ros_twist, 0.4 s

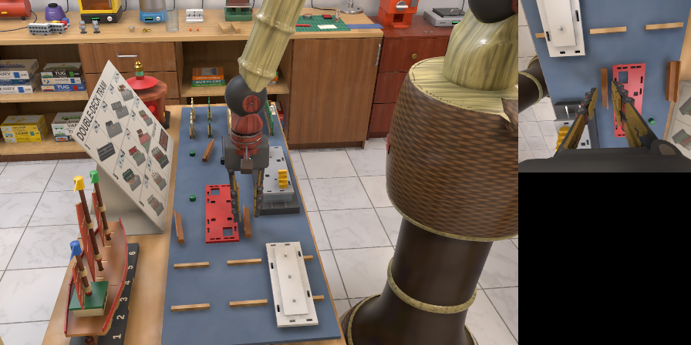R 520 252 61, 0 1 -100, 97 24 0, 30. Base. Camera 362 1057 711, 13 -82 -56, -99 -17 1

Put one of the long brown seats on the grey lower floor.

twist: {linear: {x: 0.001, y: 0.001, z: -0.053}, angular: {x: 0.00, y: 0.00, z: 0.00}}
gripper: {position: 0.030}
cmd_vel: {linear: {x: 0.000, y: 0.000}, angular: {z: 0.000}}
